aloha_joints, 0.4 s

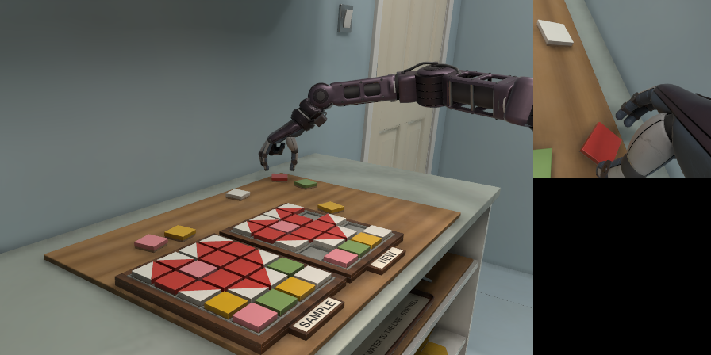R joints 99 69 -113 60 109 -43 -16, 551 -504 46, 0 0 -100, 100 1 0, 51, tips 13 8 105, 20 71 105, 5 71 106, -8 34 56, -18 32 50. Torso joints 567. Base. Camera 581 711 360, 0 -96 -27, -100 -1 4
[1.735, 1.204, -1.971, 1.050, 1.910, -0.754, -0.272, 0.63, 0.013, 0.008, 0.105, 0.020, 0.071, 0.105, 0.005, 0.071, 0.106, -0.008, 0.034, 0.056, -0.018, 0.032, 0.050, 0.567, 0.000, 0.000, 0.000]

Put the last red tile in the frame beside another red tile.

[1.681, 1.201, -1.968, 1.054, 1.916, -0.703, -0.264, 0.51, 0.013, 0.013, 0.105, 0.020, 0.066, 0.105, 0.005, 0.066, 0.106, -0.008, 0.034, 0.055, -0.018, 0.032, 0.050, 0.567, 0.000, 0.000, 0.000]
